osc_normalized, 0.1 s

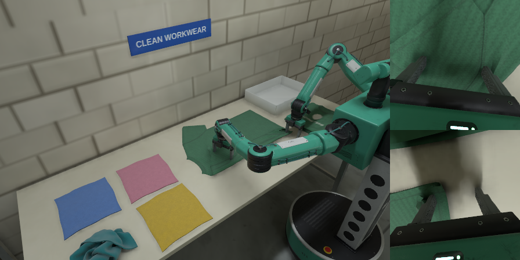R 404 66 17, 1 2 -100, -100 -1 -1, 77. L 528 547 16, 0 0 -100, -96 -28 0, 109. Base. Camera -368 1295 1025, 69 -43 -58, -56 -83 -5

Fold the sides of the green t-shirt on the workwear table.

[-0.042, -0.002, 0.001, -0.005, 0.009, 0.002, -0.39, -0.035, -0.001, -0.001, 0.000, 0.000, 0.000, -0.99, 0.000, 0.000, 0.000]
